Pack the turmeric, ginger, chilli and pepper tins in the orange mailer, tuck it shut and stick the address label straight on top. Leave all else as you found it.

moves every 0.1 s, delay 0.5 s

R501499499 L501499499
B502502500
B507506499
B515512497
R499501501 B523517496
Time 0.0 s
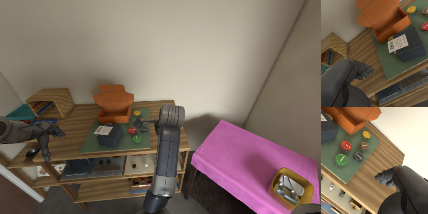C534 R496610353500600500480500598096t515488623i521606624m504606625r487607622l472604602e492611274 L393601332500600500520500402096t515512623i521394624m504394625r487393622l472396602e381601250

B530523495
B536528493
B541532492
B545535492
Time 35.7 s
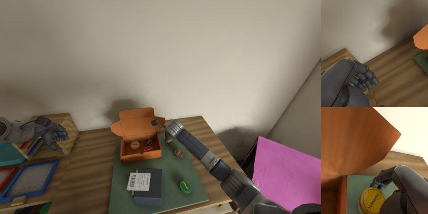C534 R507648385480598506529500596048t515515624i524578625m507579625r490541561l479540555e565617302 L396603336515599505523501403040t515481624i521426625m504426625r488425622l473423609e384605251

R487491487500472501500e505491506 L514511523508495476500
R483493487500472501500r499501499l500501499 L514511523508495476500
R476494488500472500500 L515511523508495476500
R469497488500473500500 L515512522508495476500
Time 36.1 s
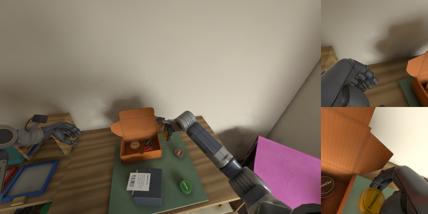C534 R506634378480598497488500599048t515515624i524578625m507578625r490541558l479540553e571615302 L404608349553582521532503405040t515481624i521426625m504426625r488425622l473423609e392615253

R461500488500474500500 L515512523509495477500
R455502488500474500500 L515512523509494477500e519510503
R452502489500474500500 L515512523508494476500
R452502489500475501500 L514511521507495478500
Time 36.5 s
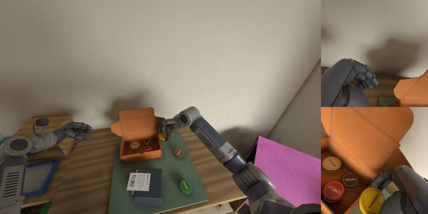C534 R499631372482598489447500585048t515515624i524578625m507578625r490542556l478541551e574611304 L410612361576555534541501409040t515481624i521426625m504426625r488425622l473423609e401623254

R453503488500475501500 L510507512504497487500
R456503488500477500500e459481514
R473501492501486500500
R492499496t502515498r500501499 L500498498500500500500
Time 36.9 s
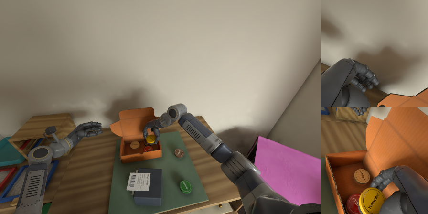C534 R484631368488598483421500561048t515515624i524578625m507578625r490542556l478541551e566606311 L417615370586524544546498411040t515481624i521426625m504426625r488425622l473423609e411628255

R502499499500500501500
hold
hold
hold
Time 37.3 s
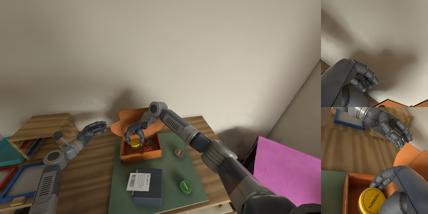C534 R463632363495598479404501527048t515515624i524578625m507578625r490542556l478541551e548599318 L421618377587503549549493413040t515481624i521426625m504426625r488425622l473423609e417630256

hold
hold
L501498498
hold
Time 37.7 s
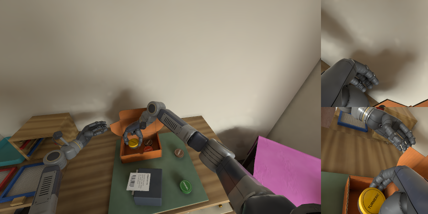C534 R461632362495598479403500523048t516515624i524578625m507578625r490543556l478541551e546598319 L420618377587502549549493413040t515481624i521426625m504426625r488425622l473423609e417630256

hold
hold
R501511498 L515499502501504500500
R501523498 L529499505501508499500
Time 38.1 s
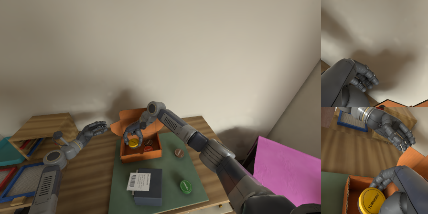C534 R461632362495598479403500523048t516515624i524578625m507578625r490543556l478541551e547598319 L421618377587503549549493413040t515481624i521426625m504426625r488425622l473423609e417630256

R501528499 L533499507500510499500
R501527499 L532499507500510500500
R501525499 L528499506500508500500
R501523499501499500500 L523500504500507499500
R501519499 L520499503500506499500
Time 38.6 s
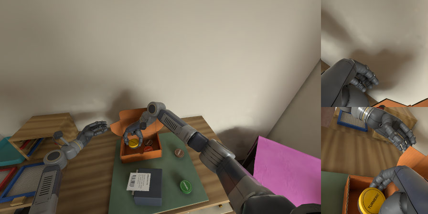C534 R461633362495598480403500524048t516515624i524578625m507578625r490543556l478541551e546599319 L421617377587502549549493413040t515481624i521426625m504426625r488425622l473423609e417630257

R500515498 L517499503500505500500
R500508499 L511499502
L504499500500501500500
hold
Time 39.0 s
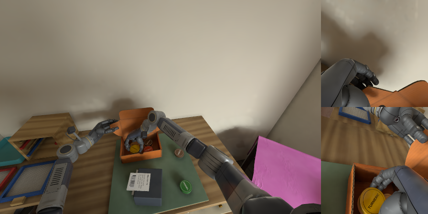C534 R461647362495598479403500523048t516515624i524578625m507578625r490543556l478541551e545604316 L437617380594501534534493406040t515481624i521426625m504426625r488425622l473423609e418627262

hold
R501498498t501511499i499494500m499495499 Lt500496500i500504500m500504500r500504500l500504500
R501497498t500504500i500498500m500498500 Lt500495500i500505500m500505500r500505500l500505500
R501496499t500499500i500501500m500501500 Li500505500m500505500r500505500l500505500
